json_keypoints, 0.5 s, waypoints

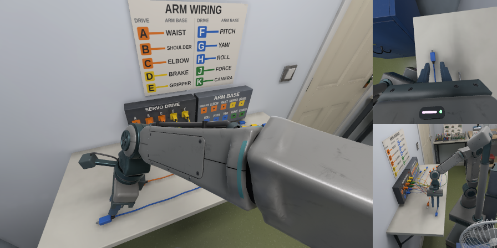R 183 372 61, -21 44 -87, 91 42 0, 26. Base. Head 6 36. Camera 11 160 463, 81 9 -58, 11 -99 0
{"arm": {"points": [207.2, 319.1, 166.2, 161.9, 362.7, 61.4, 203.3, 381.8, 61.4]}, "base": [0.0, 0.0, 0.000], "head": [0.107, 0.622]}

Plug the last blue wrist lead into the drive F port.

{"arm": {"points": [191.9, 343.9, 130.1, 144.1, 386.3, 26.0, 185.0, 406.5, 25.4]}}
